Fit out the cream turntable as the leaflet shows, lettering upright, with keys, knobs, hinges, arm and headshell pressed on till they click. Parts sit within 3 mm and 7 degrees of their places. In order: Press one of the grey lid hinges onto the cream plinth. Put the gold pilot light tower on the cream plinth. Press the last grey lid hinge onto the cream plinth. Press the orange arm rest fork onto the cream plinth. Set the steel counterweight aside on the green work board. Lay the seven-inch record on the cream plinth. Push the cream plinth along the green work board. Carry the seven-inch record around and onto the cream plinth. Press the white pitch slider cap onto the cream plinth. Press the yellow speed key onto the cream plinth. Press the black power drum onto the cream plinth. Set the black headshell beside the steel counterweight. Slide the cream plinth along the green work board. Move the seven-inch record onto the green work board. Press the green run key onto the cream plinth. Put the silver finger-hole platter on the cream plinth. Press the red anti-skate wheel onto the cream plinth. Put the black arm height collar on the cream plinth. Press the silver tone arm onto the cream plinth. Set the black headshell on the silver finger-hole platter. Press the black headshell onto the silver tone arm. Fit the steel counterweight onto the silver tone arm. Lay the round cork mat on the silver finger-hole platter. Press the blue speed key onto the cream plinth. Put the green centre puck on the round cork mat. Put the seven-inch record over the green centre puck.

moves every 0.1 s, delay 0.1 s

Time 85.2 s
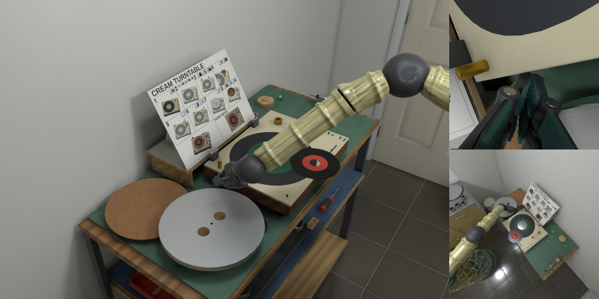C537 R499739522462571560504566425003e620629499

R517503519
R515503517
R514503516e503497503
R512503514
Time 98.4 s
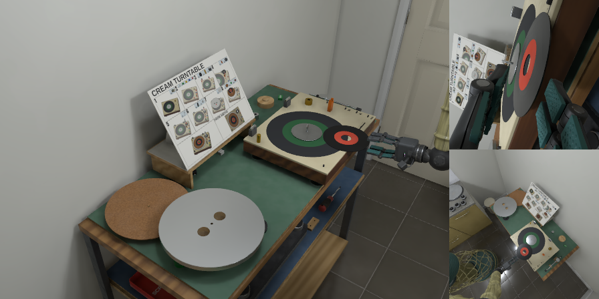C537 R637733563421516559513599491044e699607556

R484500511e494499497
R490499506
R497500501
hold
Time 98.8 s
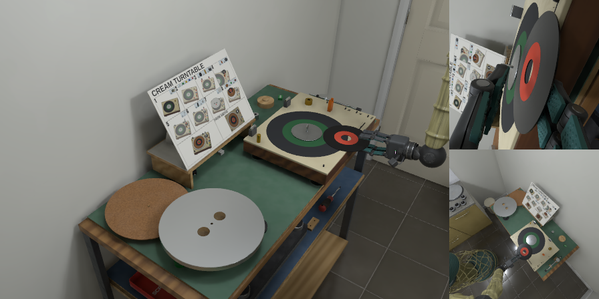C537 R632733567421516559513599491044e696607555

hold
R500499500500500500460
R499500500500500500460
R500500499500500500460
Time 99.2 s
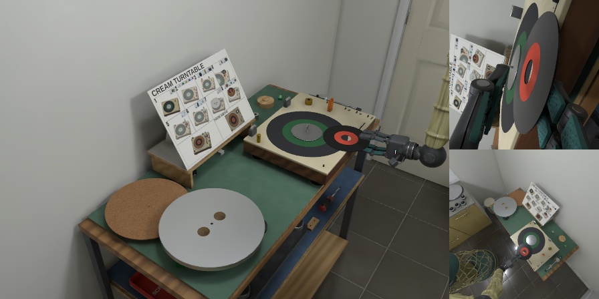C537 R632733567421516559513599491039e696607555

R500500499500500500470
hold
hold
R500492500
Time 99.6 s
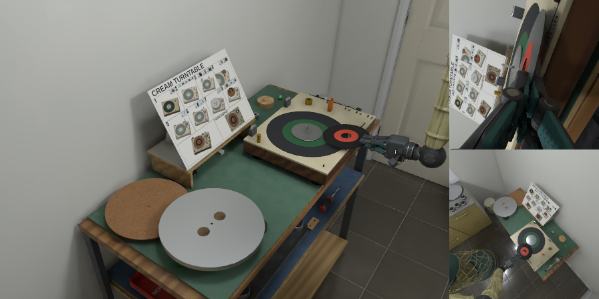C537 R632733567421515559512599491001e696607555

R500478500
R496462497
R489453494e511455478
R476460491500500499500e499462476
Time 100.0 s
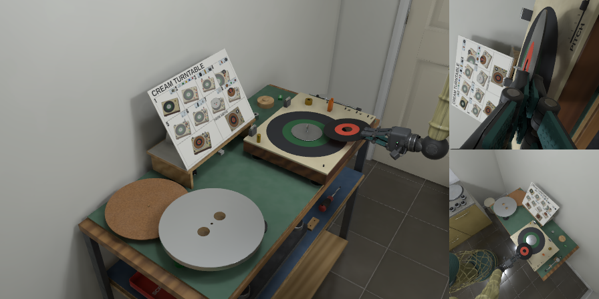C537 R631722567421516559513599490001e700598552

R459478487e480480480
R449492484499500499500e468494483
R445497483499500499500e463499483
R446498481499500499500e463500483
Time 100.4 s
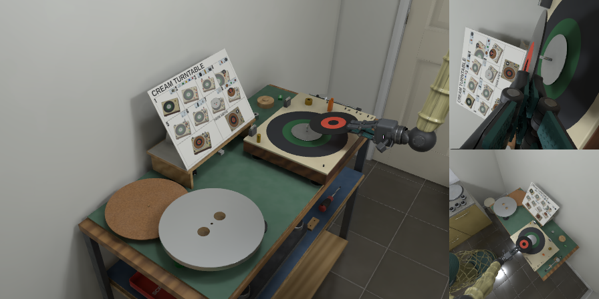C537 R613713561421518559514598489001e693588542

R447498481499500499500e464501482
R447498481499500499500e465501481
R446499482499499498500e466501480
R446499482499499498500e467502479
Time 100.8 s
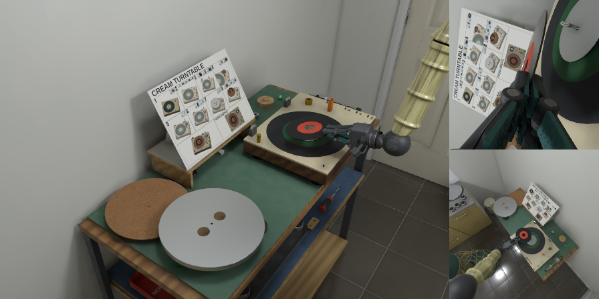C537 R589713554422520559516598488001e677588535

R447498482e468503478
R448498481499500499500e469504478
R447498481499500499500e470505478
R447499482499500499500e470506478
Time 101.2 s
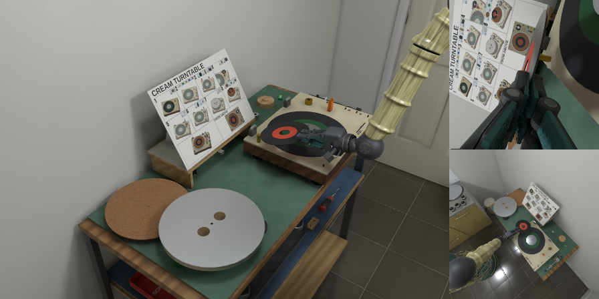C537 R566712546422523559518597486001e663590525

R446498483499499499500e471507477
R448501483499499498500
R452507484499500498500
R462515487
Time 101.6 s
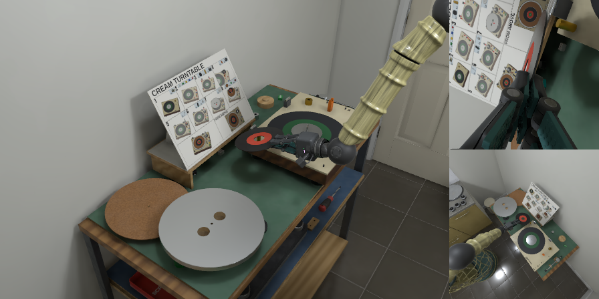C537 R543713539423525558520597485001e650593515

R476525492
R489532497
R497535500
R500536500
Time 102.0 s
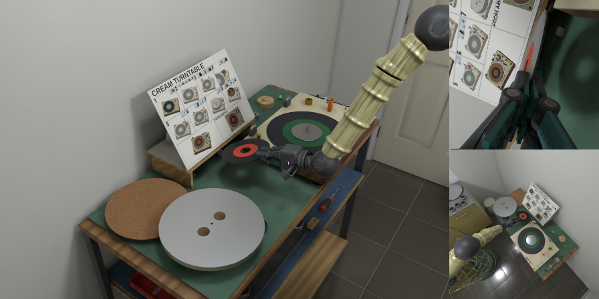C537 R533724536423526558521597484001e640604512

R501536500e487529503
R501534500e489526502
R500529500e491524502
R501519500e495516502
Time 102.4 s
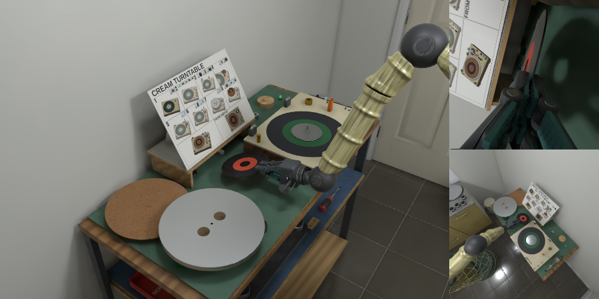C537 R533739536423526558521597485001e634616514

R501508500e498507501
Re500501500
hold
hold
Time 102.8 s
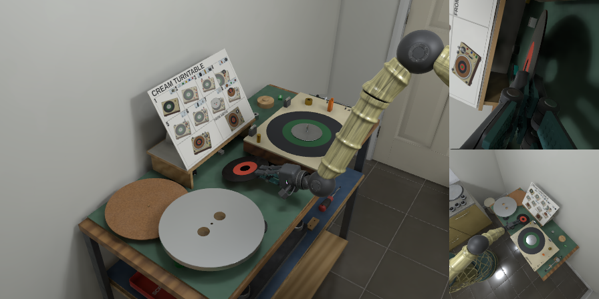C537 R533743536423526558521597484001e633621514

hold
R492508507501500502500
R483514515503500503500
R475512521
R471504525501499501500
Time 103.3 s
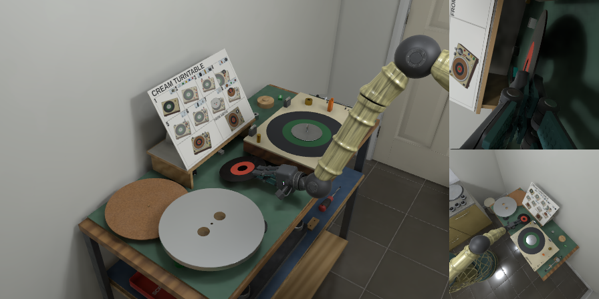C537 R530746539422523558519597486001e631626514

R470499526
R472498525e495514499
R475500522
R480501517
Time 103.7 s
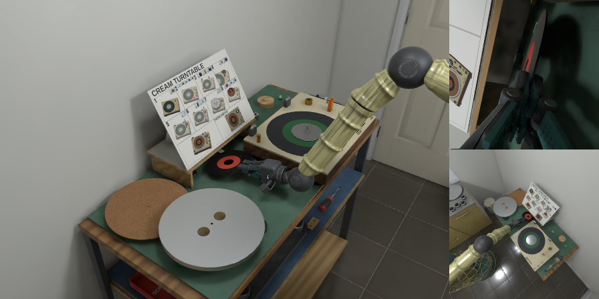C537 R517747551422522558518598487001e629634515

R488504510499500499500
R496507503499500498500
R499505500499500499500
R500503499
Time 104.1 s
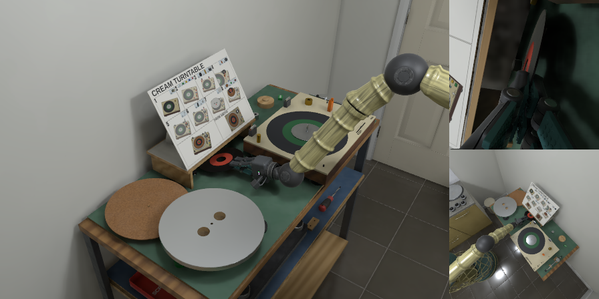C537 R512749556422523558519597487001e628638515

hold
hold
R508501492
R515501486
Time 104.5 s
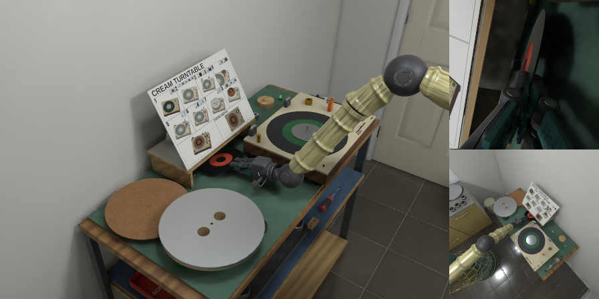C537 R512749556422523558519597487001e628639515

R519501483
R519501483
R519501483
R519501483
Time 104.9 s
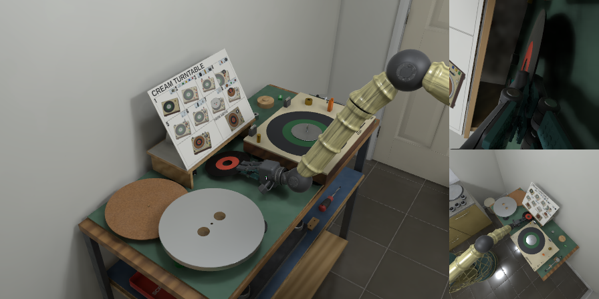C537 R519749549422523558519597487001e629635515

R519501483
R519501483
R518501484e501490497
R516501486
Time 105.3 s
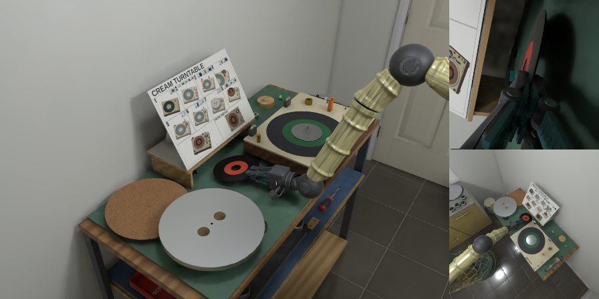C537 R527749542422522558519597487001e630631515

R509501491
hold
hold
hold
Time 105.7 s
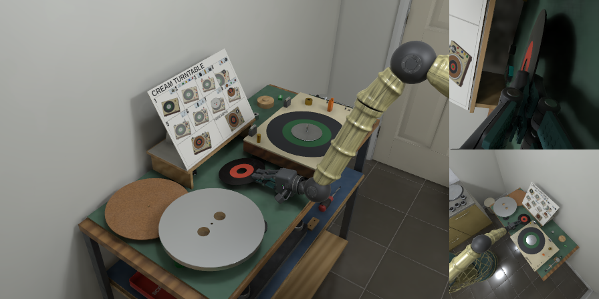C537 R531749538422523558519597487001e630629514

hold
R502493498499500500500
R503486497500500501500
R507479495
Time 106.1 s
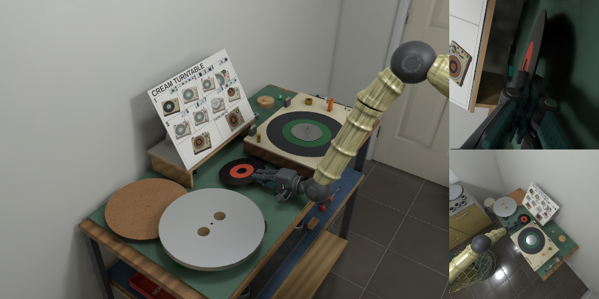C537 R531748538422523558518597487001e631626514

R511476492
R508472494503497503500
R503471497505493507500
R501478498506491508500
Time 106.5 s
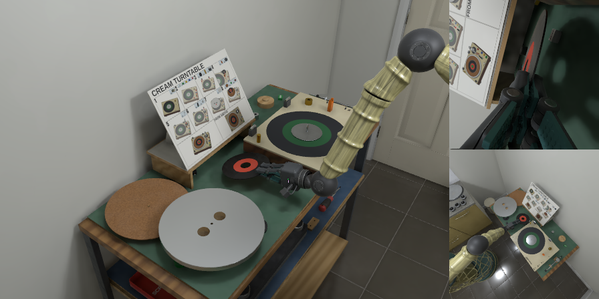C537 R534738535420520557517598489001e634619514

R501484498506491508500
R501492498503494505500e501501502
R500497500501498502500
hold
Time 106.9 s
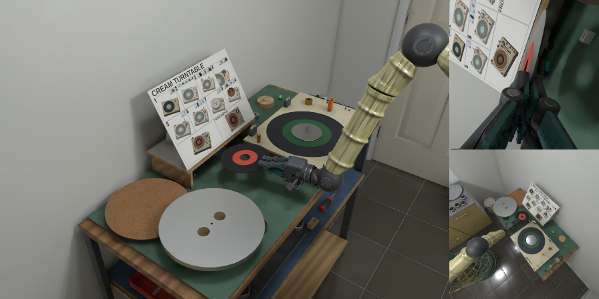C537 R535731535413508548508600497001e636617516

hold
hold
R499509496496506495500
R497519492493511489500
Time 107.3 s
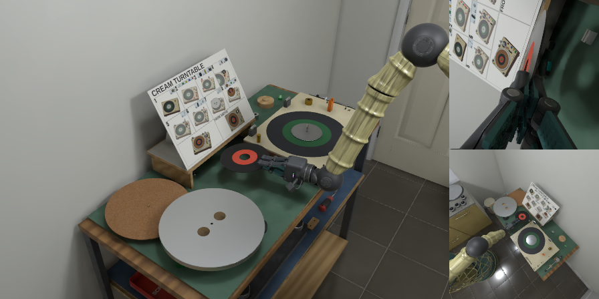C537 R535732535414511550510599495001e635617516

R496527492493510490500
R494528496495506493500
R486521509
R476509518
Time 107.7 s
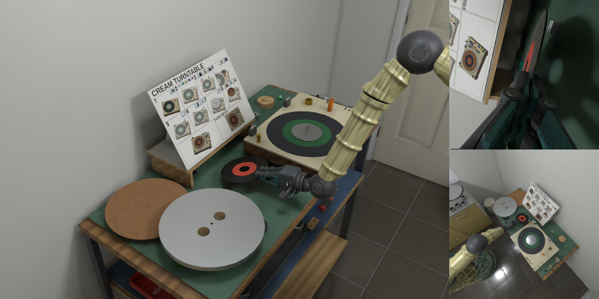C537 R532742533422524558519597486001e632621513

R470502522500500500500e494513498
R469500522
R469499522
R469499523
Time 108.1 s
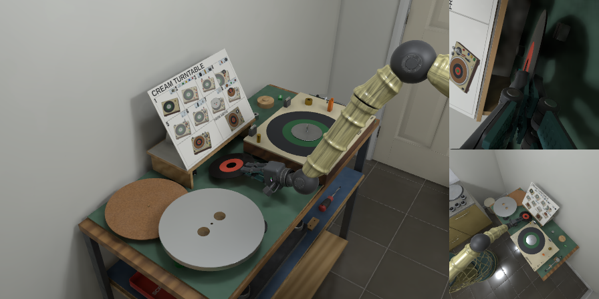C537 R519744543422524558520597486001e629627512

R469499524
R469498523
R470499522
R472499521
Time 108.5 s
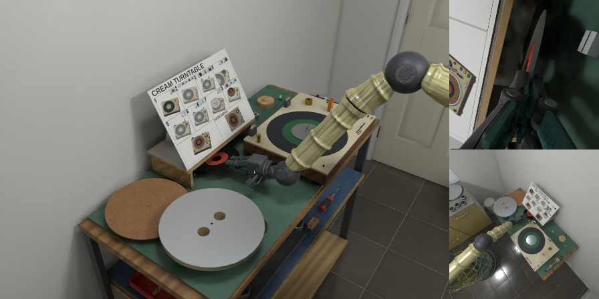C537 R506744553422524558520597486001e627635512

R476499518
R480499514
R488502508499500498500
R495505503497500497500
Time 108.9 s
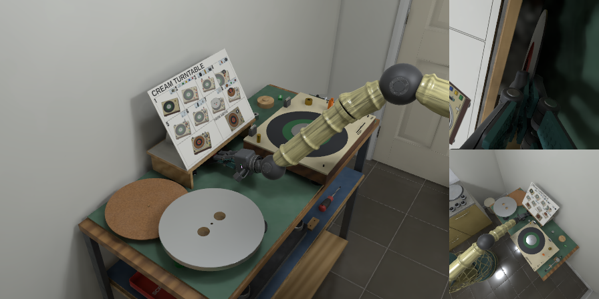C537 R496744561422525558520597486001e625644512

R499504500
hold
R500502500499499498500
hold
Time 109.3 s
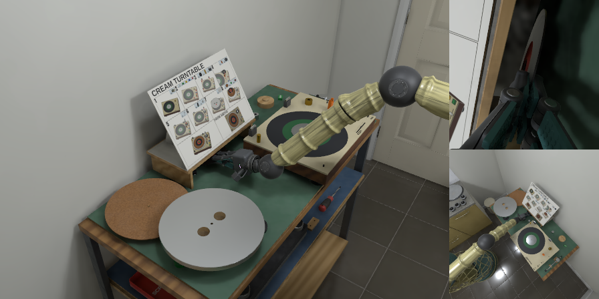C537 R495745561423526558521596484001e624646511

hold
R510501492
R519501485e503479499
R523501483499500498500
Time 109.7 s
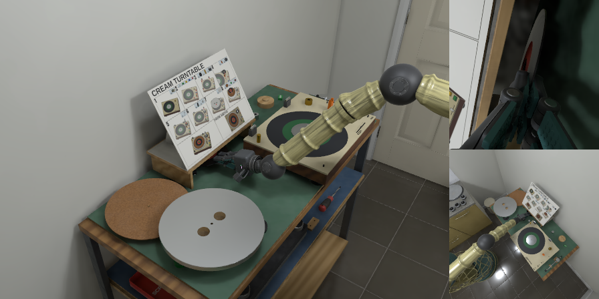C537 R498745559422526557521596484001e625644512

R523501483
R523501483
R523501483
R523501483
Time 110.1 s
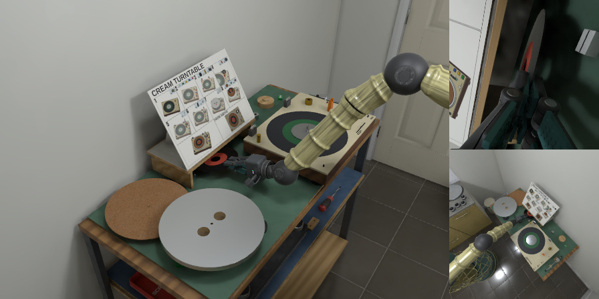C537 R508745552422526557521596484001e627636512

R523501483
R523501483
R524501483
R524501483
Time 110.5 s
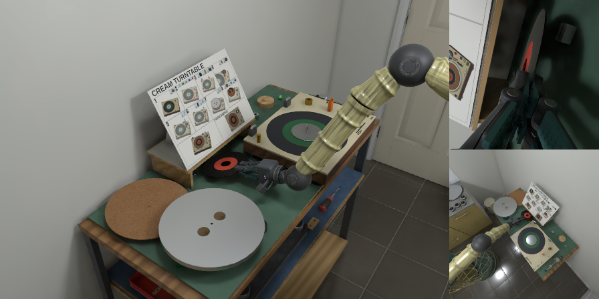C537 R517745544422526557521596484001e629630513

R523501483
R523502483e502487496
R523502483
R523501482
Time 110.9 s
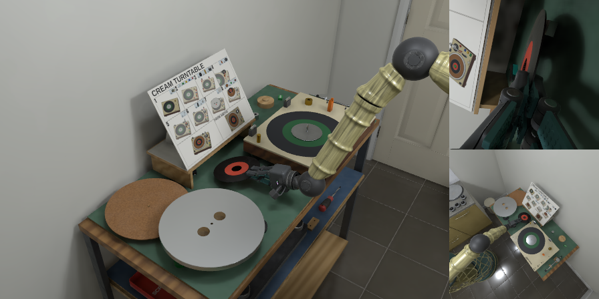C537 R527745537422526557521596484001e630625513

R523501483
R524501483
R523501483
R522501484
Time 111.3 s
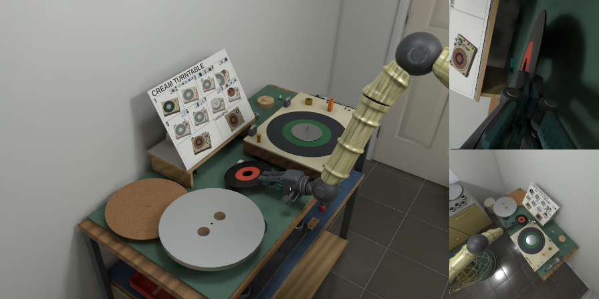C537 R537745530422526557521596484001e631622513

R519501485
R512501491
hold
R501501499
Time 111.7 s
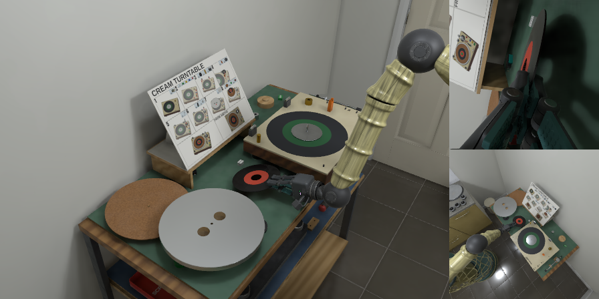C537 R543745525422527557521596484001e632620512

hold
hold
R501492499501500500500
R500482499502500502500e502487495
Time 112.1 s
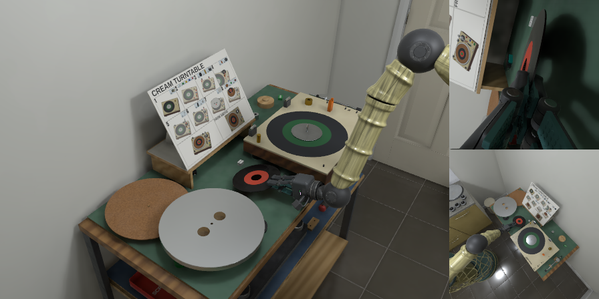C537 R543745525422526557521596484001e632620512

R498472497504497505500e503484495
R496469494506493508500e504487497
R494475493507491510500
R494483494506491510500
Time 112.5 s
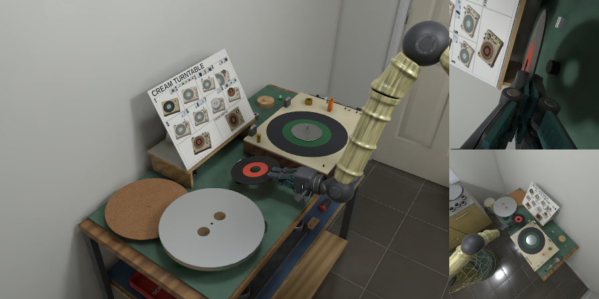C537 R542734523417516553514599492001e633614511

R497492495504494506500
hold
R500499499
hold
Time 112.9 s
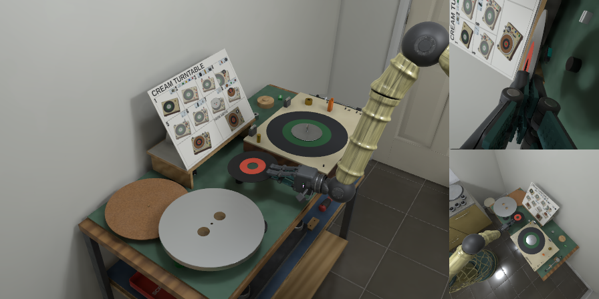C537 R541731522413508548507600497001e633614511

hold
R488508503499503498500
R476516506497506495500
R468523508495509493500
R467527510494510492500
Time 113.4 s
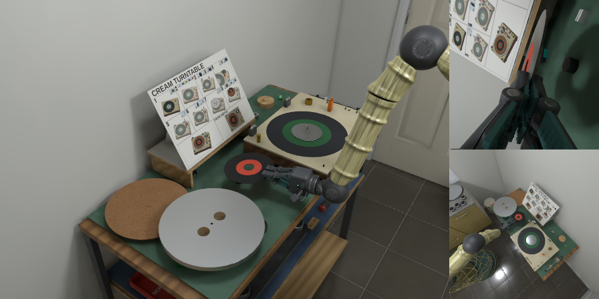C537 R536734523415511552510599495001e631617510

R474528511496507495500
R483525513498504498500
R485516521500505500500e493521499
R481505530500506500500e495515499
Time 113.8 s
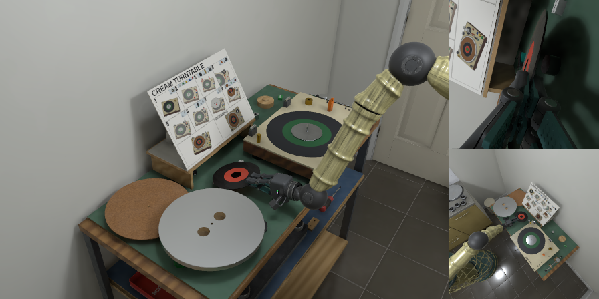C537 R524746530423521560516598488001e625630508

R478500532500507500500
R478499532500507500500
R479500532500506500500
R479499534500506500500
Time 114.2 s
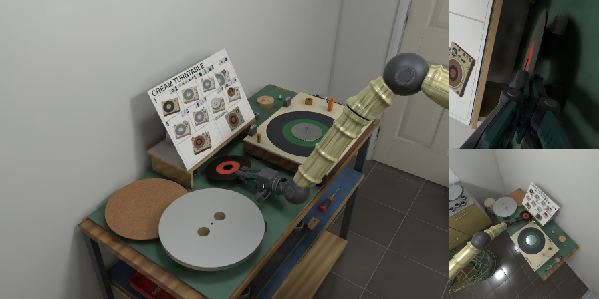C537 R516747542429520567515598486001e624635508

R481499534
R483499535500502500500
R485500536
R486499537
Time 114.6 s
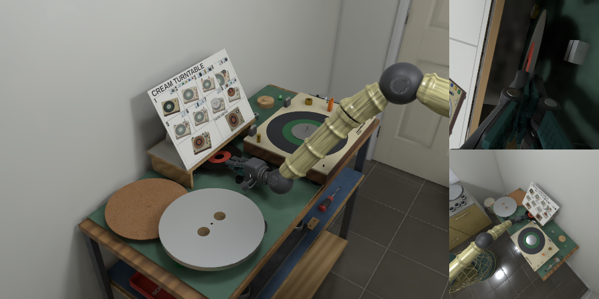C537 R507747557433521571515598485001e624643510

R486499537
R486499536
R488500531
R491500525
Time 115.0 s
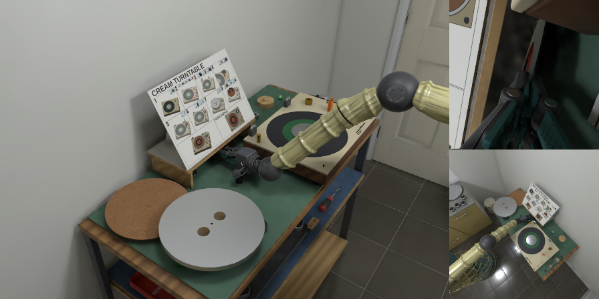C537 R501747573433521571515598485001e625652513

R494503516499500499500
R497504509498500498500
R499503503498500498500
hold
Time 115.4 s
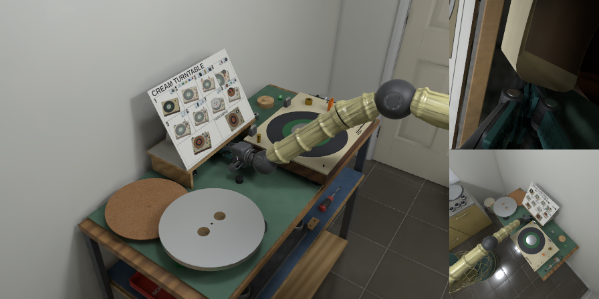C537 R498748581433523571516597484001e625657514

hold
hold
R505501490
R509501480
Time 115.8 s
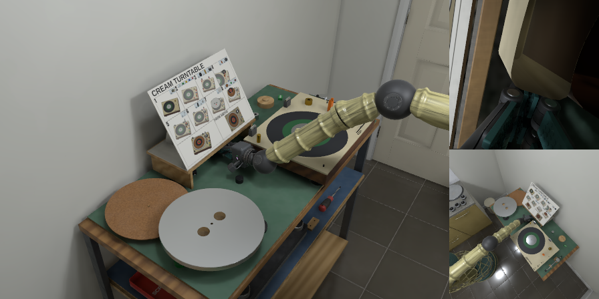C537 R498748581433523571516597484001e625657514

R510500475
R509499476e498481494
R509499476
R510500475
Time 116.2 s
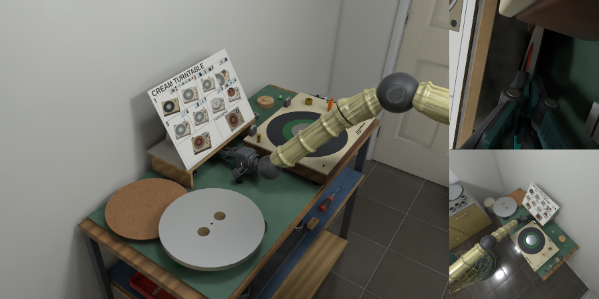C537 R502749572433524571517597483001e625650513

R510499475
R509499476
R509499475
R510500475
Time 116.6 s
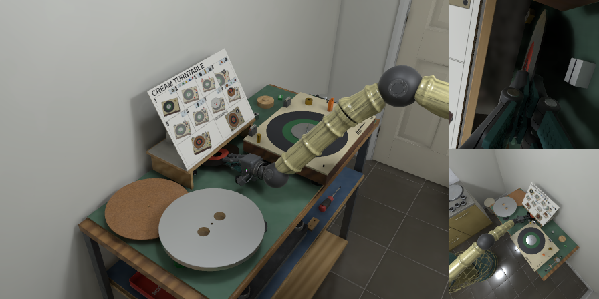C537 R506748561433524571517597483001e624644511

R511500476500499500500
R512500477500498500500
R513499477500497500500
R514500477500497500500
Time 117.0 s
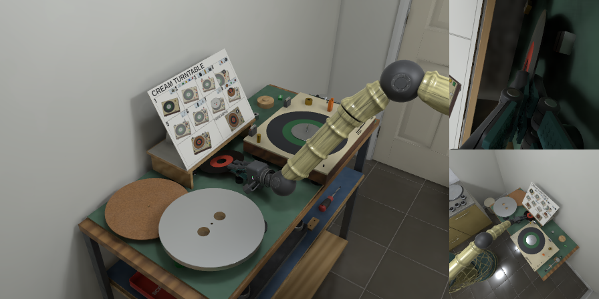C537 R511749550432524570517597483001e624639509

R514500478500496500500
R514499479501496500500
R515500479500496500500
R515500478500495500500e501490497
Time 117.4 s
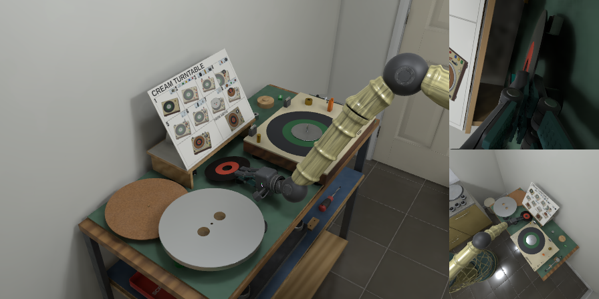C537 R517748540429524566518597484001e625634509

R514499479500495500500
R514499479500496500500
R513500480500496500500
R512500482500496500500
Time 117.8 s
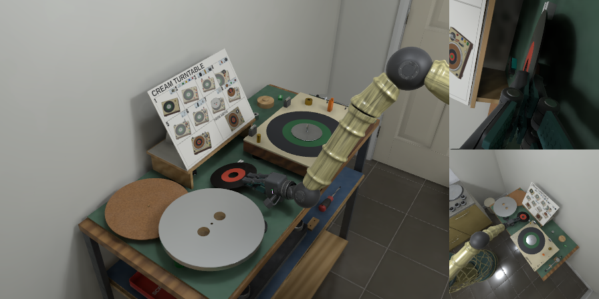C537 R523748531424525561519597485001e626630508

R507500489
R503500496
hold
hold
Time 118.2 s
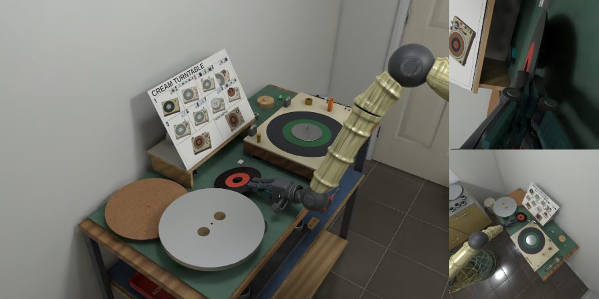C537 R526748526422525558520597486001e626628508

hold
R500488500502500502500
R501475502503499504500
R508467509504496506500
R517466517505492507500e517478514
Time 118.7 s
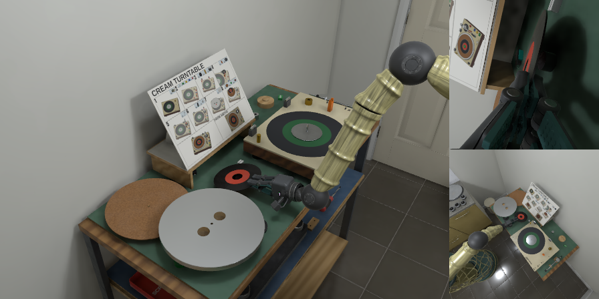C537 R526744526421521558517598488001e627625508

R519472520505491508500
R516480517505492507500
R508489509503495504500
R503496503501498502500
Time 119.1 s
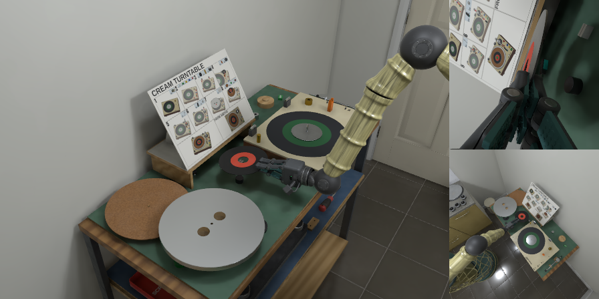C537 R534732534413509549508600496001e634617514

hold
hold
hold
R493509492498504497500
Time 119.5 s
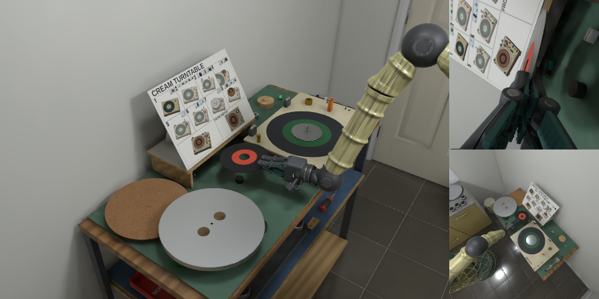C537 R534731534412507548507600497001e635617516

R485519484496507494500
R481527479495509492500
R481529482495510492500
R484527495497508495500
